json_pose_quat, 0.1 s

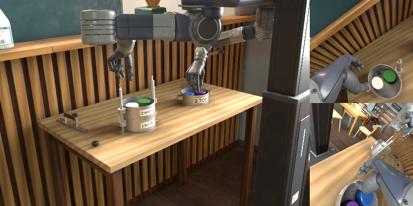R 440 -222 93, -9 1 -100, -24 97 3, 20, tips 15 30 124, 24 64 126, 6 64 125, -10 40 66, -22 39 60. L 478 196 235, -2 -13 -99, -100 5 2, 44, tips 15 -17 124, 23 -77 126, 6 -76 125, -10 -40 66, -21 -39 60. Base. Camera -541 971 579, 69 -63 -34, -68 -73 -2
{"right": {"position": [0.440, -0.222, 0.093], "rotation": [0.042, 0.123, -0.991, -0.012], "gripper": 0.020, "thumb": [0.015, 0.030, 0.124], "index": [0.024, 0.064, 0.126], "middle": [0.006, 0.064, 0.125], "ring": [-0.010, 0.040, 0.066], "little": [-0.022, 0.039, 0.060]}, "left": {"position": [0.478, 0.196, 0.235], "rotation": [0.054, 0.687, -0.724, 0.040], "gripper": 0.044, "thumb": [0.015, -0.017, 0.124], "index": [0.023, -0.077, 0.126], "middle": [0.006, -0.076, 0.125], "ring": [-0.010, -0.040, 0.066], "little": [-0.021, -0.039, 0.060]}, "base": [0.000, 0.000, 0.000]}

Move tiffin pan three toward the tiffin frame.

{"right": {"position": [0.426, -0.237, 0.092], "rotation": [0.064, -0.017, -0.998, -0.023], "gripper": 0.019, "thumb": [0.016, 0.029, 0.124], "middle": [0.007, 0.064, 0.125], "little": [-0.021, 0.039, 0.059]}, "left": {"position": [0.501, 0.142, 0.212], "rotation": [0.073, 0.679, -0.728, 0.061], "little": [-0.021, -0.039, 0.059]}}
